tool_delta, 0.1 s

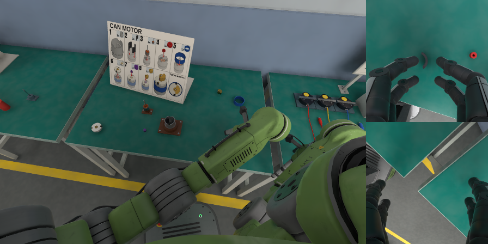R 408 641 198, -1 100 2, 75 -1 66, 126, tips 18 -74 147, 18 74 147, -18 74 147, -18 -74 147. L 213 616 309, -5 94 33, 99 0 15, 26, tips 18 21 147, 18 -21 147, -18 -21 147, -18 21 147. Base. Camera 684, 0 85 53, 100 0 0

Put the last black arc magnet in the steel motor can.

R500500500 L500501500500500500499t500500500i500500500m500500500r500500500
